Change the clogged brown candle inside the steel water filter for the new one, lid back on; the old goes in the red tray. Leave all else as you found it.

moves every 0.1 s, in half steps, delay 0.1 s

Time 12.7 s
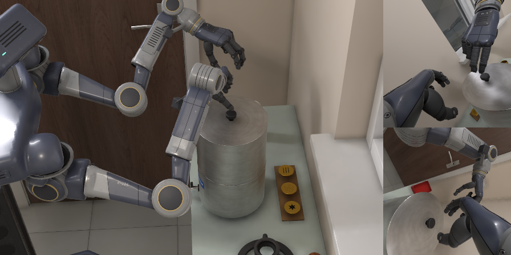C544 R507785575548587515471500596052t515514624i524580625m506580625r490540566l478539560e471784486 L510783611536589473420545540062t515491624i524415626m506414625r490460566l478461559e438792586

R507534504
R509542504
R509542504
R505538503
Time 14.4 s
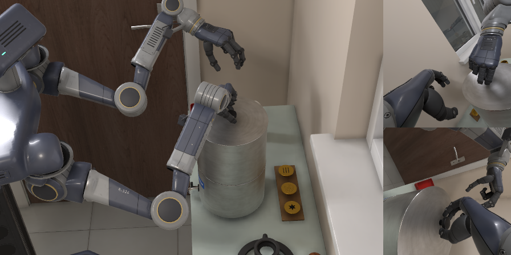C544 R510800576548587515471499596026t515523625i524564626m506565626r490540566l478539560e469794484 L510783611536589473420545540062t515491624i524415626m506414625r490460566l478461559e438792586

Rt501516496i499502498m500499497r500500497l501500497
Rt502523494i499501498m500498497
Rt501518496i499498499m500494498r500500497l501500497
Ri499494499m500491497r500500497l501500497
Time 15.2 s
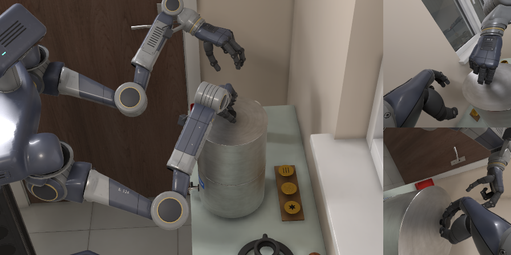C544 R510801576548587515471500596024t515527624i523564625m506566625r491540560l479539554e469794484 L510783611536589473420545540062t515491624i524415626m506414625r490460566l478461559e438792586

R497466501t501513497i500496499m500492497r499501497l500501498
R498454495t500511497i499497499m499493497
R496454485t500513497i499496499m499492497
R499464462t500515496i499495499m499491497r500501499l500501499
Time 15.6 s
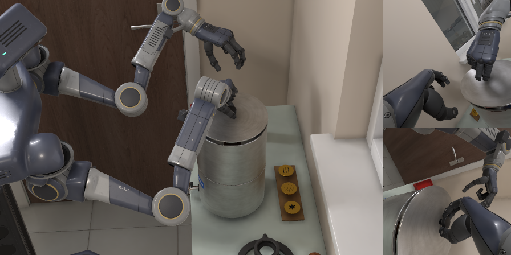C544 R510794575547587515471500596024t516527624i523565625m506566625r490541557l479540552e470789485 L510783611536589473420545540062t515491624i524415626m506414625r490460566l478461559e438792586

R503480436
R506492416r500502499l500501499e483510445
R506498402e478512437
R505498400e474516440
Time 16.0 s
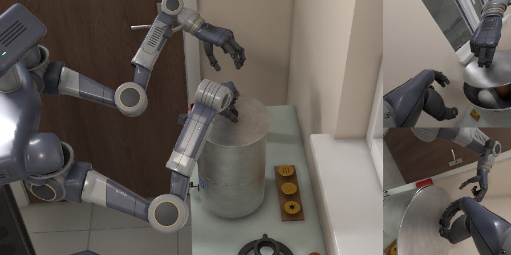C544 R511791560548587515471500596024t516527624i523565625m506566625r490542556l478541551e466791473 L510784611536589473420545540062t515491624i524415626m506414625r490460566l478461559e438792586

R504498402e471518445
R504502402e469516449
R504506402e469516454
R503514403e468520457
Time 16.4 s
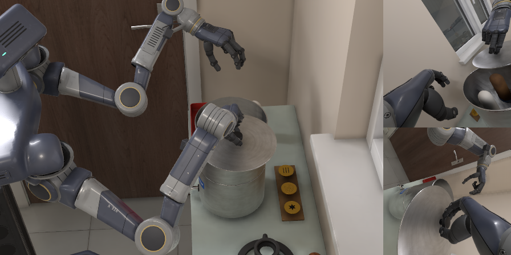C544 R513791538548587515471500596024t516527624i523565625m506566625r490543556l478541551e459795462 L510783611536589473420545540062t515491624i524415626m506414625r490460566l478461559e438792586

R501520409498498499500e466522461
R496534418t499515496m500491496e463530466
R492550431500496500500e461540474
R488564452500496500500e462546483
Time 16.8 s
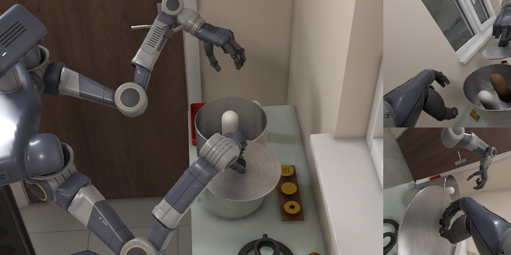C544 R514798518548586515470500595024t516527624i523565625m506566625r490543556l478541551e451802454 L510783611536589473420545540062t515491624i524415626m506414625r490460566l478461559e438792586

R486570471500496500500e464548491
R487560482499496502500e472540497
R490540488e482526500
R493518496498498499500e491510500
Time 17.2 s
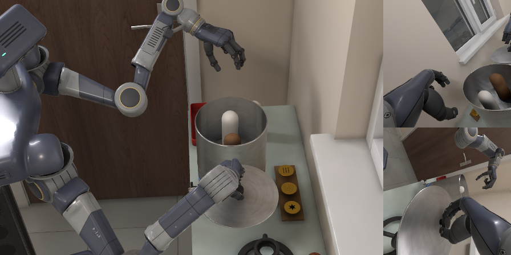C544 R511812512547587517467499594023t515527624i523565625m506566625r490543556l478541551e444811452 L510783611536589473420545540062t515491624i524415626m506414625r490460566l478461559e438792586

hold
R496496500
hold
R497496501 L496500498t500499500
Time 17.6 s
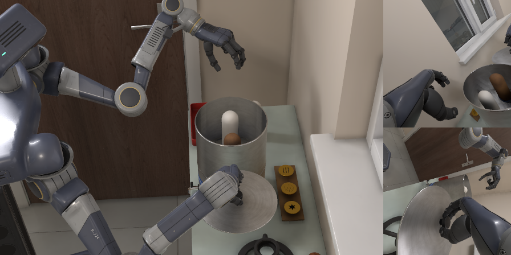C544 R511814511547586517466500594023t515527624i523565625m506566625r490543556l478541551e443812452 L510783611536589473420545540062t515491624i524415626m506414625r490460566l478461559e438792586

L497506479504500504500t500499500
L499512457509500509500t500499500
L501520431513500515500t500501500e487510458
Rt498515496 L501526409514500521500t500501500e485508450
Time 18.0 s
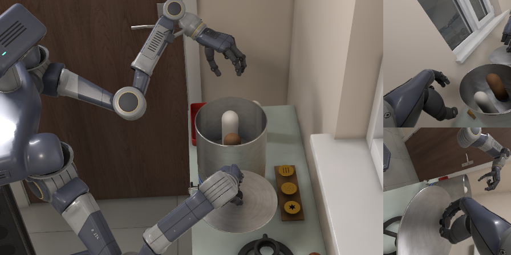C544 R511814511547587517466500594023t515527624i523565625m506566625r490543556l478541551e443812452 L510787602530593478417537543061t515491624i524415626m506414625r490460566l478461559e436794581

L502530398518502522500e482510451
L503530399518502522500e480508454
L503530399518500522500e481502457
L501532400516500521500
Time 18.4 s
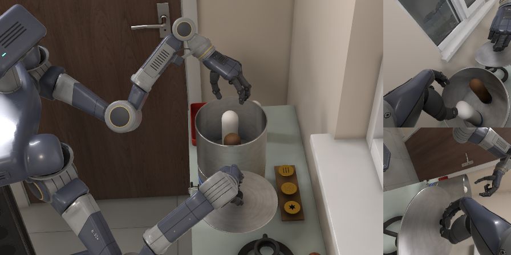C544 R511814511547587517466500594023t514527624i523564625m506566625r490543556l478541551e444812452 L511794580513599491413516547062t515492624i524415626m506414625r490460566l478461559e432795570

L501534409514500521500
L500538424512500517500
L500544455509500509500
L499552484
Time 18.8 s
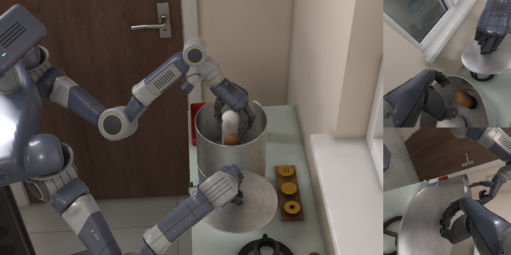C544 R511814511547587517466500594023t514527624i523564625m506566625r490543556l478541551e444812452 L511803564500600501412500548062t515492624i524415626m506414625r490460566l478461559e429796565

L496550498
L496544503
L496538503
L497534501
